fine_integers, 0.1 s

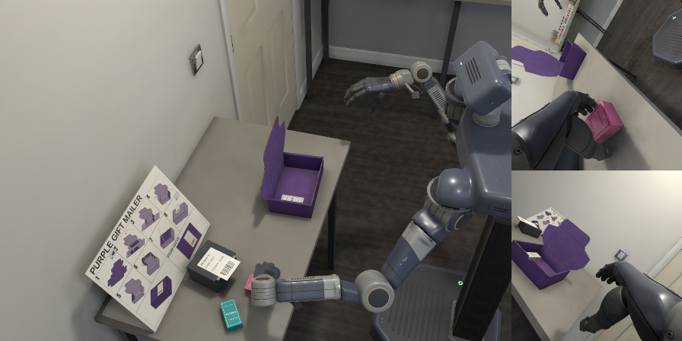R 420 -288 1064, 52 24 -82, 74 35 57, 87, tips 15 -4 124, 21 97 125, 4 98 125, -12 98 122, -28 98 106. L 557 409 889, 34 -1 -94, 3 100 0, 76, tips 15 -1 125, 21 -92 125, 4 -92 125, -12 -92 121, -28 -94 107. Base. Camera 163 1187 2377, 29 -61 -74, -94 -33 -9
41964,-28808,106439,14647,22997,7206,8651,1471,-372,12433,2103,9745,12538,401,9813,12537,-1211,9820,12154,-2799,9785,10576,55703,40927,88920,425,27946,-129,7601,1506,-109,12452,2123,-9189,12533,388,-9230,12499,-1207,-9232,12130,-2807,-9359,10733,0,0,0

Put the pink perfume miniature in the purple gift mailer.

41952,-28809,106443,14651,23001,7200,8642,1461,-371,12432,2107,9794,12532,404,9818,12536,-1207,9815,12158,-2805,9897,10505,55706,40924,88906,425,27945,-131,6775,1506,-509,12452,2123,-8689,12533,388,-8730,12499,-1207,-8632,12130,-2707,-8258,10933,4,-22,1
